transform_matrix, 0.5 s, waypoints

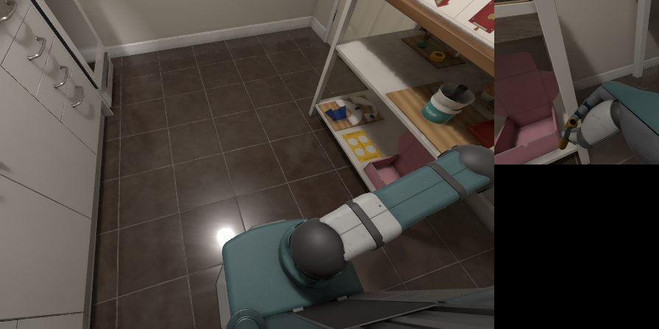R 215 -517 344, 65 -44 -62, -54 -84 3, 5, tips 18 31 125, 16 59 126, 6 44 64. Base. Head -12 58. Camera 7 159 1189, 51 -10 -85, -20 -98 0
matrix: 0.533 -0.540 0.652 0.215 -0.313 -0.841 -0.442 -0.517 0.786 0.031 -0.617 0.344; gripper: 0.005; thumb: 0.018 0.031 0.125; index: 0.016 0.059 0.126; middle: 0.006 0.044 0.064
base: 0.000 0.000 0.000
head: -0.202 1.019

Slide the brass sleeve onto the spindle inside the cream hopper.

matrix: 0.532 -0.541 0.651 0.216 -0.313 -0.841 -0.442 -0.518 0.787 0.032 -0.616 0.425; gripper: 0.000; thumb: 0.018 0.038 0.123; index: 0.017 0.053 0.123; middle: 0.006 0.044 0.065
head: -0.200 1.020
